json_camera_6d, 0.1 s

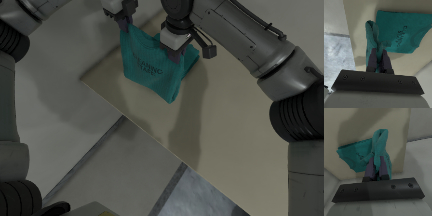R 43 -158 447, 0 40 92, -64 71 -31, 9. L -124 -283 503, 0 40 92, 64 -71 31, 11. Base. Head 26 66. Camera 653, 0 -40 -92
{"right": {"position": [0.043, -0.158, 0.447], "rotation": [0.772, 0.582, -0.255, -0.635, 0.706, -0.312], "gripper": 0.009}, "left": {"position": [-0.124, -0.283, 0.503], "rotation": [-0.772, -0.582, 0.255, 0.636, -0.706, 0.311], "gripper": 0.011}, "base": [0.000, 0.000, 0.000], "head": [0.448, 1.157]}

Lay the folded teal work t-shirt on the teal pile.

{"right": {"position": [0.044, -0.158, 0.447], "rotation": [0.774, 0.581, -0.253, -0.634, 0.708, -0.312], "gripper": 0.005}, "left": {"position": [-0.124, -0.283, 0.502], "rotation": [-0.774, -0.581, 0.254, 0.634, -0.707, 0.313], "gripper": 0.002}, "base": [0.000, 0.001, 0.043], "head": [0.447, 1.157]}
